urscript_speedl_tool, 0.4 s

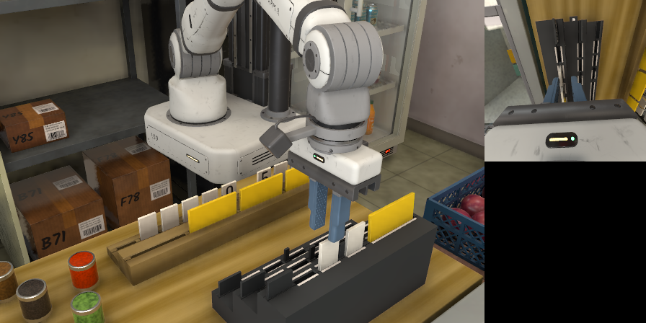R 107 389 531, 0 100 -1, -60 1 80, 24. Base. Camera 558, 0 49 87, 100 1 0

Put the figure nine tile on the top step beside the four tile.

speedl(in_tool([-0.109, 0.178, 0.009, 0.00, 0.00, 0.00]), a=5)
rq_move(200)
set_base([0.000, 0.000, 0.000])
